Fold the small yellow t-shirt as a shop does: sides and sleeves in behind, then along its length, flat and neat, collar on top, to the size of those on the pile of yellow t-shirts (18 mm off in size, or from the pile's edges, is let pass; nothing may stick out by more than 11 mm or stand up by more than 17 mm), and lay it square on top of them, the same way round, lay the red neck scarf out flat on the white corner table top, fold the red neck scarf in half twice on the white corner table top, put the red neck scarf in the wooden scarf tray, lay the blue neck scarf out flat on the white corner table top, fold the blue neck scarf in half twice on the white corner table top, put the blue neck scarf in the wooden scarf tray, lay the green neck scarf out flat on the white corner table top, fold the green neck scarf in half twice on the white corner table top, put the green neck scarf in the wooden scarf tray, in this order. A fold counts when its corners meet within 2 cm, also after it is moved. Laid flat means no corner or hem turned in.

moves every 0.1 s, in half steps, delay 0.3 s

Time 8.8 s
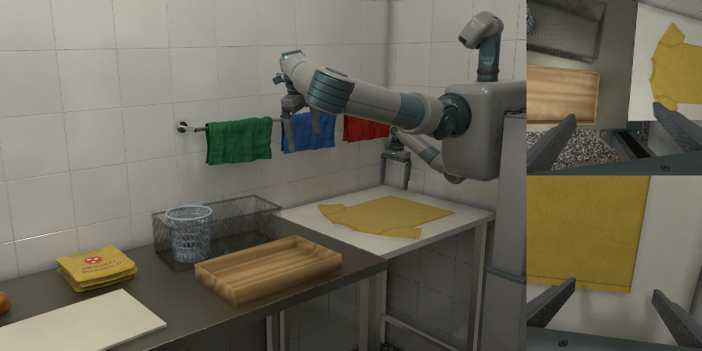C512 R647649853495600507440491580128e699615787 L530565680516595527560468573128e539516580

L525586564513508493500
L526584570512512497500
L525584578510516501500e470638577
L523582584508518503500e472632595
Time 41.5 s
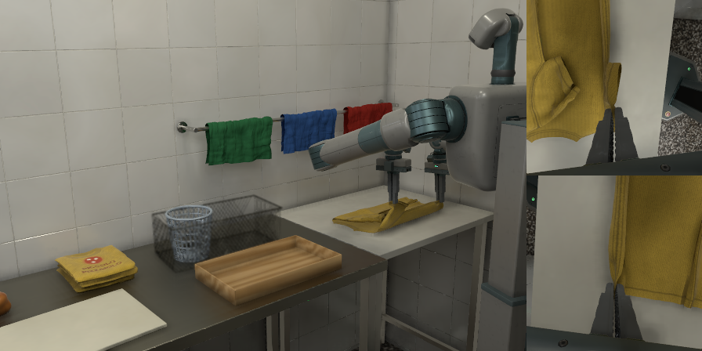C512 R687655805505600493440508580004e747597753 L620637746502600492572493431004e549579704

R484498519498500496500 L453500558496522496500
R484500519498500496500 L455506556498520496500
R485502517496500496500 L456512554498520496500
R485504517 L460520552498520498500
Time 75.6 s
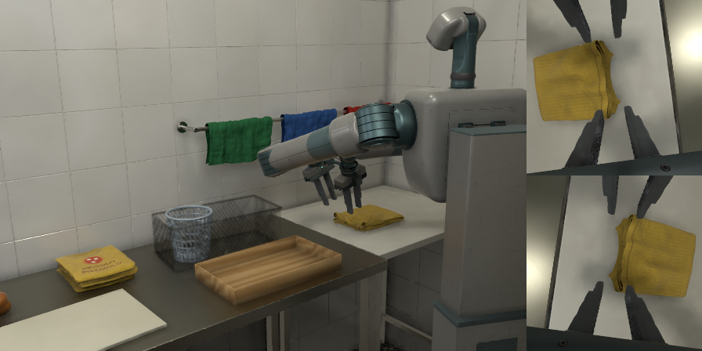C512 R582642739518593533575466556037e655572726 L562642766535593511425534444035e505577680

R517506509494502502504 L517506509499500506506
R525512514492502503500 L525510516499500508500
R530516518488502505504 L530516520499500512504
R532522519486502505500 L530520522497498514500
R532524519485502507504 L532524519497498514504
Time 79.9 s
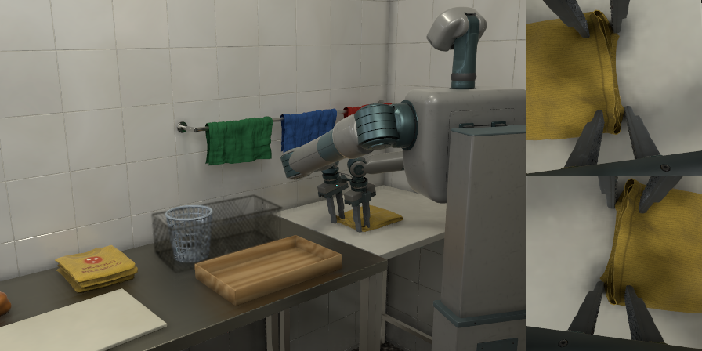C512 R592664746513598514579482559030e667584726 L571664773517598508421518441031e525583692

R510504505504500496496 L508504503504500498495
R512506505 L510504503504500498500
R510506503502500496495 L508504503504500498495
R510506505502502496500 L508504503502500496500
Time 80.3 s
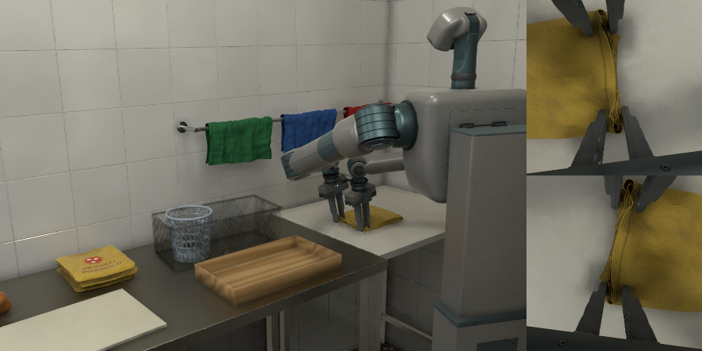C512 R593664747514598515579480559025e667584726 L573664774519598509422521441026e525584692

R510506503502500496491 L508506503502500496491
R512506505502500498491 L510506503500500498492
R512508505502500498495 L510508503500500500495
R510508505500500500495 L508508501500500500495
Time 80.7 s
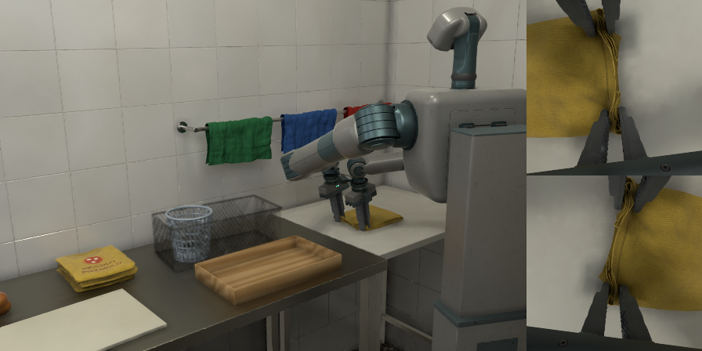C512 R594664748516597517578477558010e667584726 L574664775521597512422524442009e525584691

R508510501
hold
L504508498
R506510499500502498490
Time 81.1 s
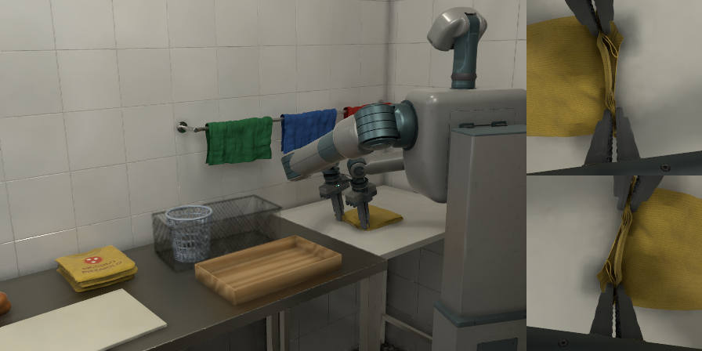C512 R595664748517597518578476558005e667583726 L575664776521597512422524442007e525585691

hold
hold
hold
hold
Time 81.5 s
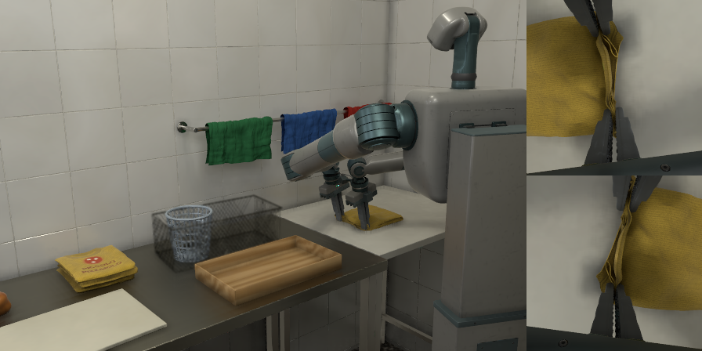C512 R595664749517597518578476558004e667584726 L575664776522597512422525442007e525585691

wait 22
R506506498498500500512
R504500498498500500520
R499494494
R497488492500500500510
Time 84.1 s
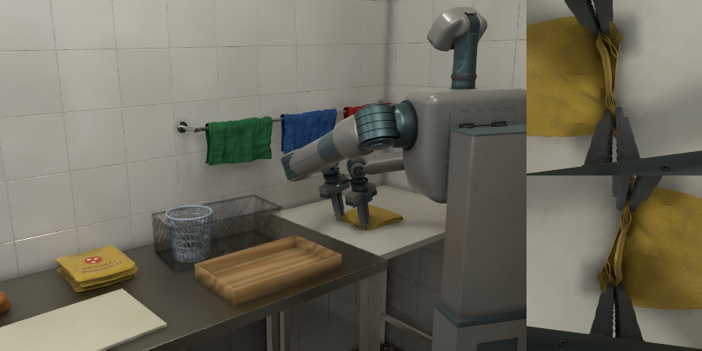C512 R595664749518597518578475557010e666584726 L575664776522597512422525442007e525585691

R493478489
R489474489500500500506 L504506498
R489472489502500498500 L504500498
R489478491504500496510 L504494498
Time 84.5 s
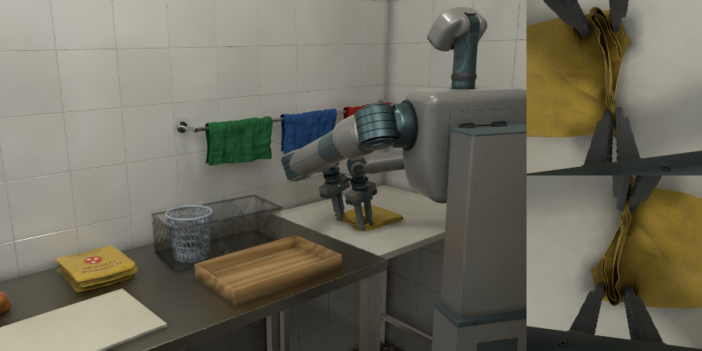C512 R595663748518597517578476557034e667583726 L575664776522597512422525442007e525585691

R489480491505500494500 L506484498
R487478491507500489510 L506474499
R485476489509500489500 L506466499
R485476487509500487506 L506462499
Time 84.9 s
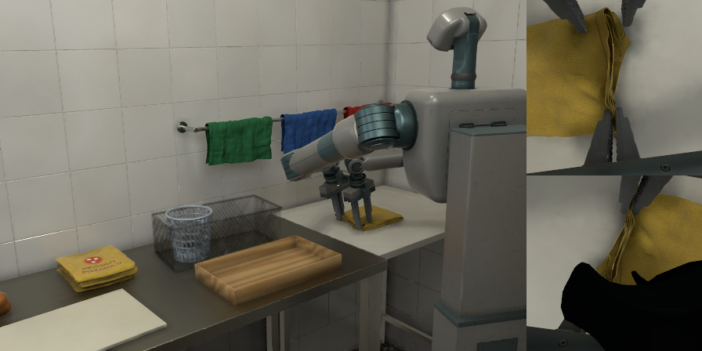C512 R593659747519596518578474557050e665582726 L575664776522597512422524442007e525585691

R489480489509500489500 L504464500
R491482489507500491500 L504470500
hold
R498492496
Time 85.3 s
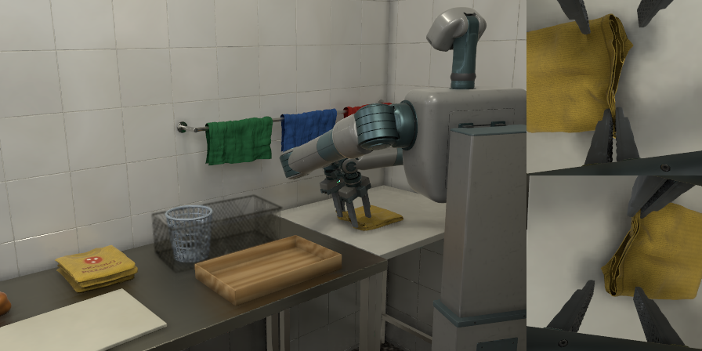C512 R591656746524595522576468556066e659580725 L575660776522597512422524442006e524583692

hold
hold
hold
hold
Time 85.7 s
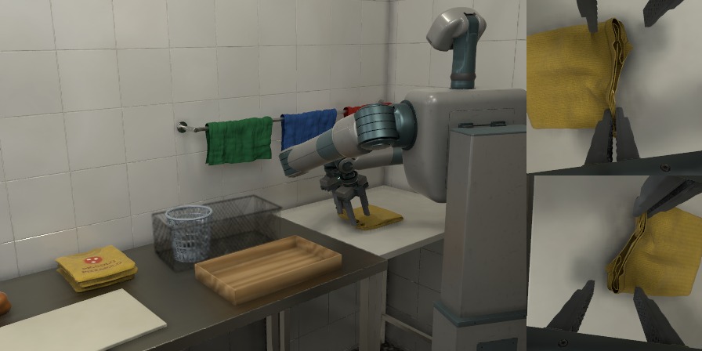C512 R589654744528593525575463555066e655579724 L575656776521597512422524442006e524581692

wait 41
R504506500498500502500e500498502
R506514501496500504496
R510522505495500506500
R511526507495500508500
R511526507493500509500
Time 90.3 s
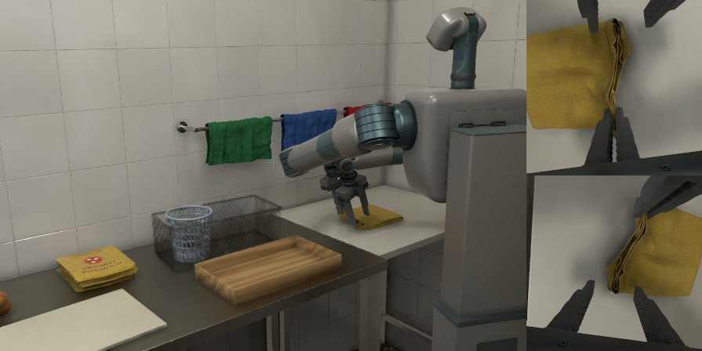C512 R589654744527593525575463555066e655578724 L576656776522597512422524442006e524581692

R508524505495498508500
R506520501 L502496498
R504518500498500504500
R502514498
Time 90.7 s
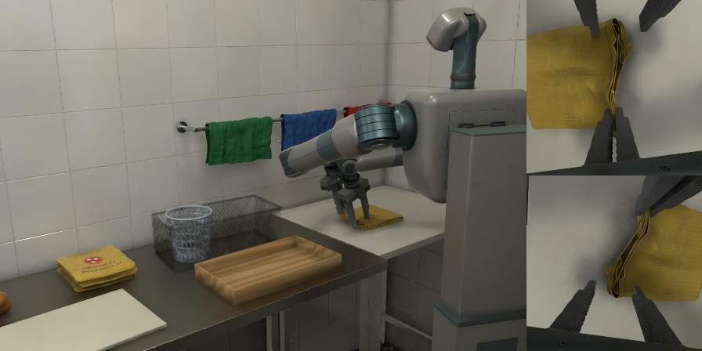C512 R590658746525594522576467556062e658580725 L576657777522597512422524442006e524581692

R502512500
R502510500
R504506500500500500493
R506506499502500498500
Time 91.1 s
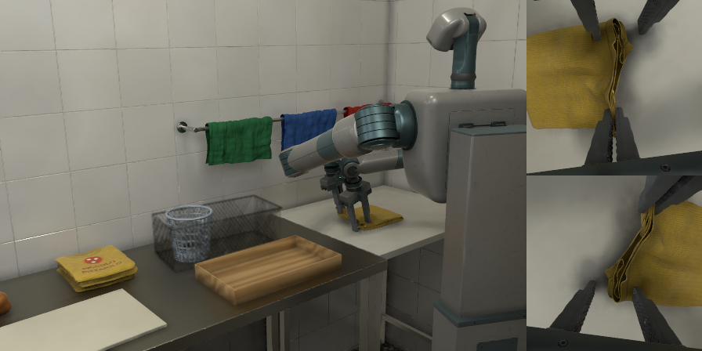C512 R591662746521596520577471557062e660582725 L576656777522597512422524442006e524581692

R506504501504500496496
R508504503505500494500
R508504505507500491495
R510504505507500491500
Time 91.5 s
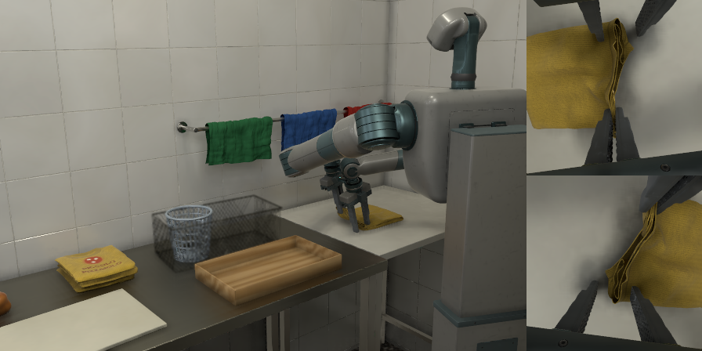C512 R591663746521596520577471557055e660583725 L576656776522597512422524442006e524581692

R512504505507500491495
R515504507507500491500
R513504507507500491495
R515506509507500491500
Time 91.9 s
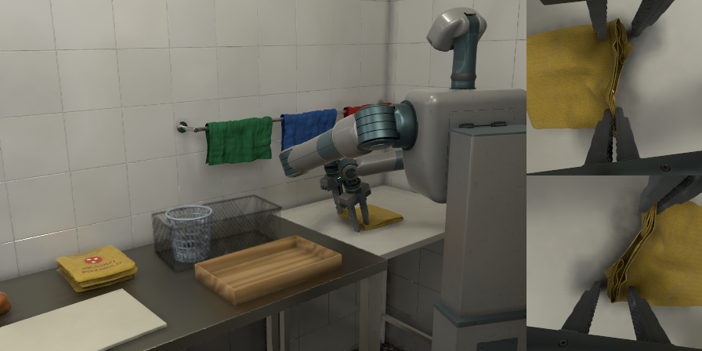C512 R591663746524595522576468556045e658582724 L576656776522597512422524442006e524581692

R513504507507500491495
R515506509507500491500
R513504507507500491495
R515506509507500491500
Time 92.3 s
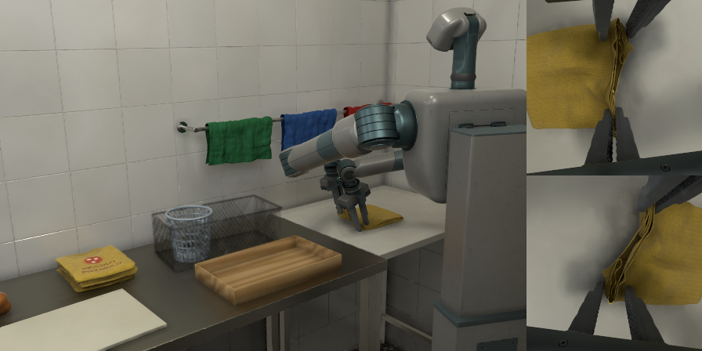C512 R592663747528593525574462555036e656582723 L575656776522597512422524442006e524581692

R513504507507500493500
R513506507
hold
hold
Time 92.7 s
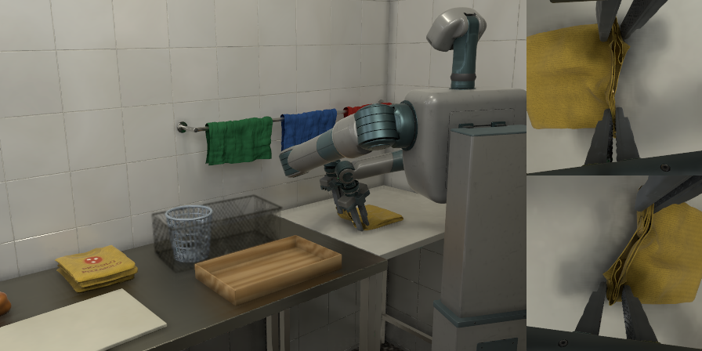C512 R593663748532591527573458554026e654582723 L575656776522597512422524442006e524581692

hold
hold
hold
hold
hold
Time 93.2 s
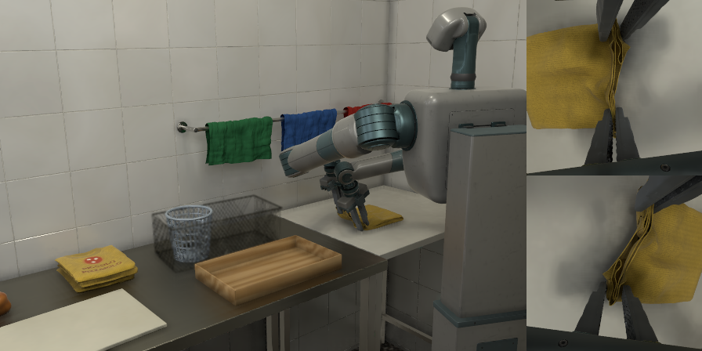C512 R593663748533590529572457554027e654582722 L575656776522597512422524442006e524581692

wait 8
R515506507502500500496
R515506509500500502492
R512504505496500504500
R510504505497500506497
R510504505495500506500
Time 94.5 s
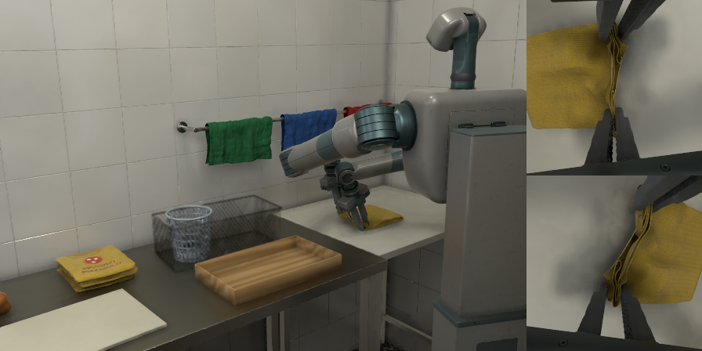C512 R594663748533590529572457554019e654582723 L575656776522597512422524442006e524581692

R506504503495500508496
R508504503495500508500
R506504501495500508494
R508502503497500506493
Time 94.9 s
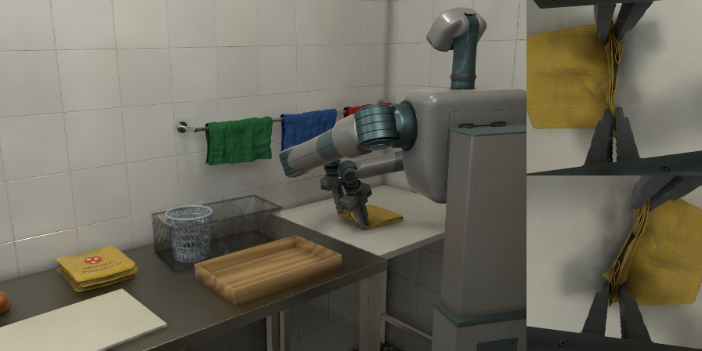C512 R595664749530592526574461555013e657582724 L576656777522597512422524442006e524581692

R508502501
hold
hold
hold
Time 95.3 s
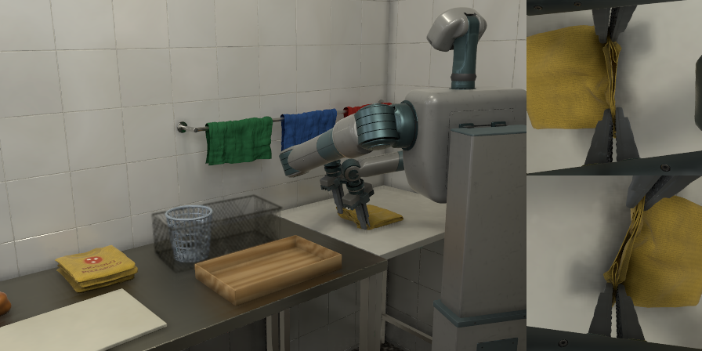C512 R595664750526594523575465556007e661583725 L576656776522597512422524442006e524581692

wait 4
R504496500498500502500 L504494500498500502500
R506490499496500504500 L506490501
R508482501497500506500e517486511 L508486501498500504500
R510474501495500508500 L508482501496500504500
R508468501493500509500 L508478503497500506500
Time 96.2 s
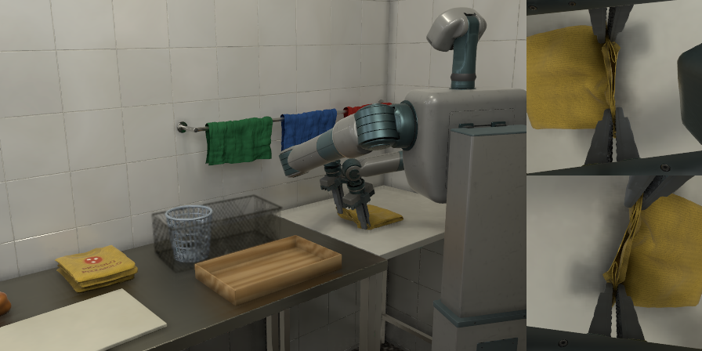C512 R596664750525594523575466556007e662583725 L576656776521597512422524442006e524581692

R510464501493500511500 L508476503497500506500
R510462501493500511500 L510476503497500506500
R510458501493500511500 L510474503495500506500
R510458503491500511500 L510472505495500506500
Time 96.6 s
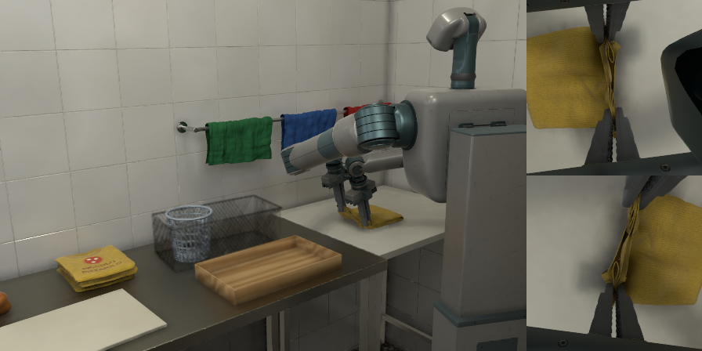C512 R597661751522595521577469557006e666580727 L576654777520598510422522442006e526579694

R510456501491500511500 L510472505495500506500
R510458503491500511500 L510474503497500506500
R510460501493500511500 L510476503497500506500
R510464501493500511500 L508476503497500506500
